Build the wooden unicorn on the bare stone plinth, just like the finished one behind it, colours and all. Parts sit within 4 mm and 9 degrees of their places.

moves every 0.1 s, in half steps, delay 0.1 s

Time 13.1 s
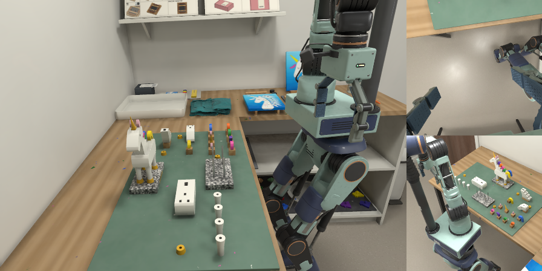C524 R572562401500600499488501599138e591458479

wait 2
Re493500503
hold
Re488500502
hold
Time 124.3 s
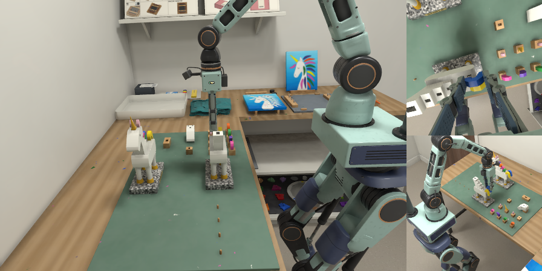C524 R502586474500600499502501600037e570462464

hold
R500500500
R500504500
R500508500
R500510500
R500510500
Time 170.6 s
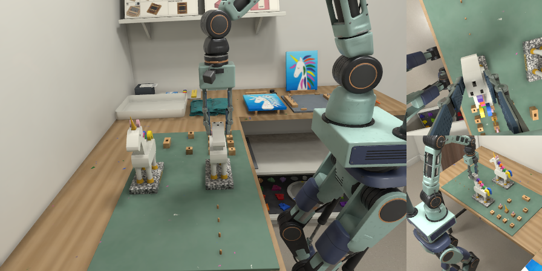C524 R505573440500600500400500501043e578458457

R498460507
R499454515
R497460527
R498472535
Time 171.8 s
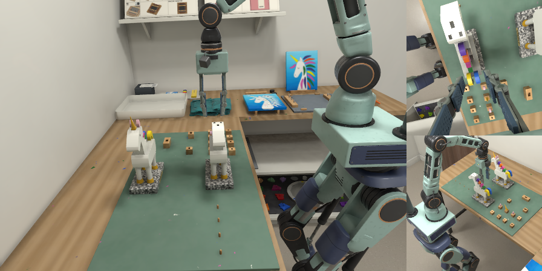C524 R503573472500600500400500500043e577459465

R493560590
R493562584501500502500
R495564572
R495564562
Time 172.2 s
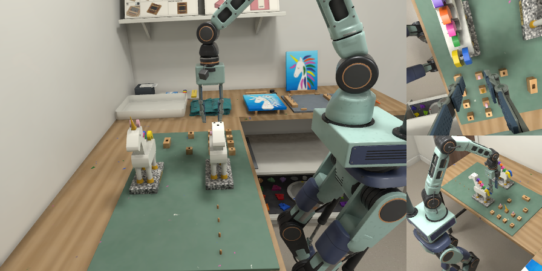C524 R502587490500600499400500500043e569464473

R495562544
R497564533
R498566524
R499564515
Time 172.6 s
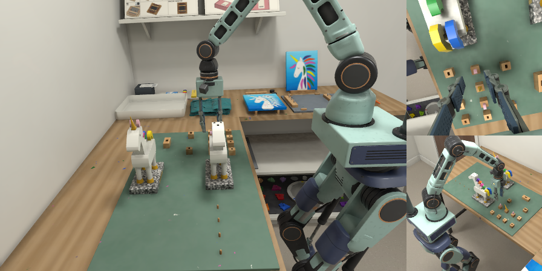C524 R501603499500600500400500500043e561470480

R500564506
R501564502
R499550498
R499536498
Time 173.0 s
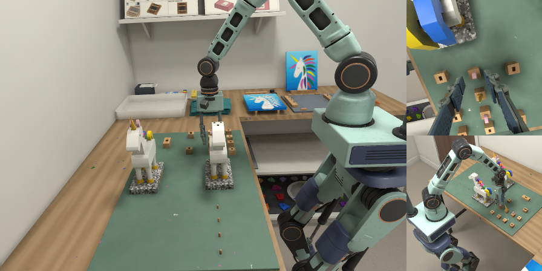C524 R501614499500600500400500500043e554476483

R500520500
hold
hold
hold
hold
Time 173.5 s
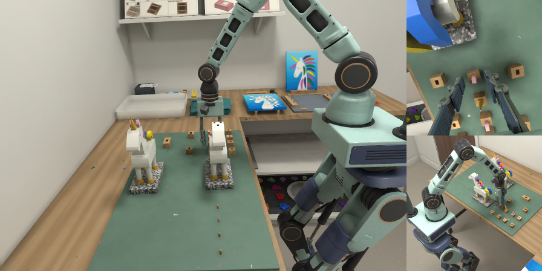C524 R501617499499600500400499500043e552477484

R500500500500500500460
R500500500500500500460
R500500500500500500460
hold
hold
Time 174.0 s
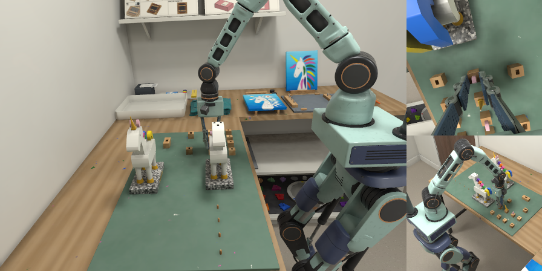C524 R501617499499600500400499500010e552477484

hold
hold
hold
R500496500
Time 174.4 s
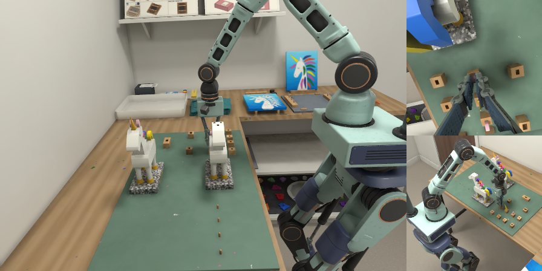C524 R501617499499600500400499500008e552477484

R500482500
R500466500e517482487
R500448496e525472482
R501436491e534468481
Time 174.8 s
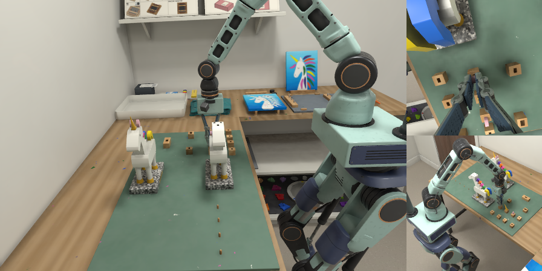C524 R501611499499600500400499500008e556474482

R501432485e537468478
R501434480e536470476
R500434472
R501438468
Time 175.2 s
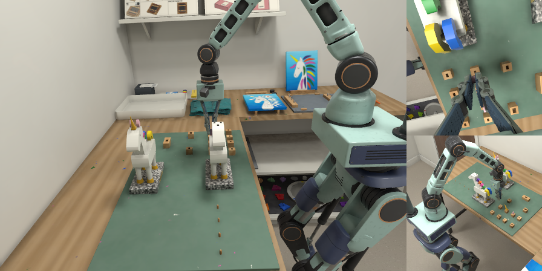C524 R501595494499600500400499500008e564467476

R501438461
R502440452
R503440445
R503440439
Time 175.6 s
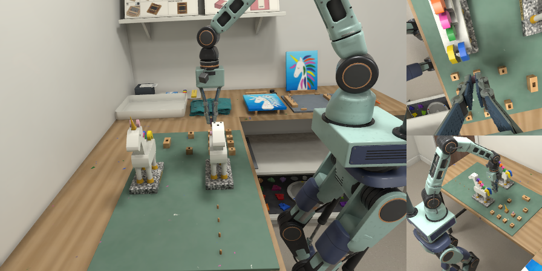C524 R501582485499600500400499500008e572461470

R503438428
R503442422
R503444418502500499500
R503446416
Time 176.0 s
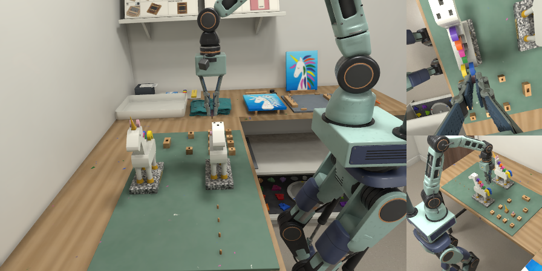C524 R502569468499600501400499500008e580458463

R503450416499502498500
R502458420499502498500
R502472431
R502484444
